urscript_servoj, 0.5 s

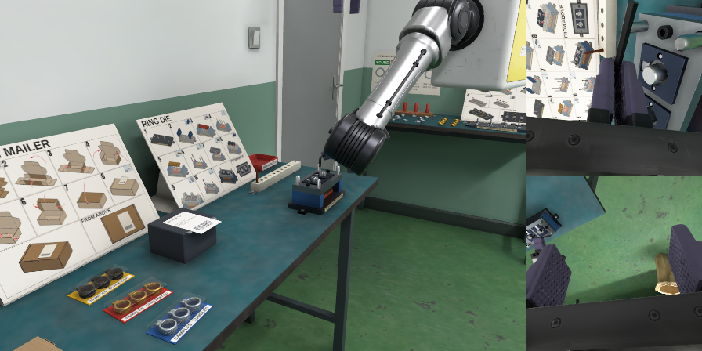R joints 123 24 -108 69 119 -98 42, 597 -170 1393, 0 0 -100, 0 -100 0, 94. L joints -1 53 -55 136 -30 -69 -11, 343 226 944, 85 0 -52, -52 0 -85, 6. Torso joints 462. Base. Camera -418 1217 1271, 69 -65 -31, -68 -73 0
servoj([2.1517, 0.4266, -1.8840, 1.2025, 2.0771, -1.7125, 0.7285]) # right
rq_move(0) # right
servoj([-0.0113, 0.9269, -0.9673, 2.3702, -0.5295, -1.2104, -0.1924]) # left
rq_move(240) # left
set_torso([0.462])
set_base([0.000, 0.000, 0.0000])

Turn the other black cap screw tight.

servoj([2.1517, 0.4268, -1.8840, 1.2018, 2.0770, -1.7126, 0.7276]) # right
servoj([0.5106, 0.8382, -1.2127, 2.2977, 0.3529, -1.1051, -0.8410]) # left
rq_move(255) # left
